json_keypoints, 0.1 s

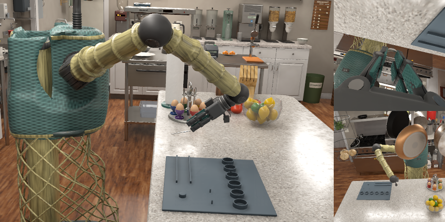R 564 -366 126, -75 18 -64, -23 -97 0, 21. Base. Camera 260 -2024 665, 11 95 -28, 99 -10 4
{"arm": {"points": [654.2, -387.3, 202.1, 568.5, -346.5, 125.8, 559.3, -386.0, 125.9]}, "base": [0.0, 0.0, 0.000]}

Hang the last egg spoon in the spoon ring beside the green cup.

{"arm": {"points": [637.4, -335.0, 231.3, 564.1, -295.3, 143.5, 554.6, -325.9, 143.4]}}
